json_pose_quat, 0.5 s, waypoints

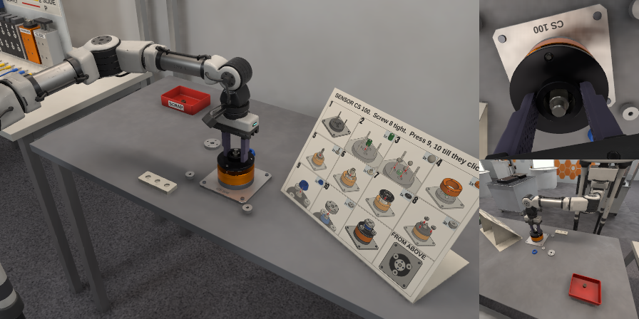R 671 -402 91, 0 -1 -100, -1 100 -1, 43. Base. Camera -76 -909 693, 69 46 -57, 55 -83 0
{"arm": {"position": [0.671, -0.402, 0.091], "rotation": [0.000, 0.003, -1.000, 0.003], "gripper": 0.043}, "base": [0.000, 0.000, 0.000]}

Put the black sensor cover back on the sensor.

{"arm": {"position": [0.671, -0.402, 0.078], "gripper": 0.033}}
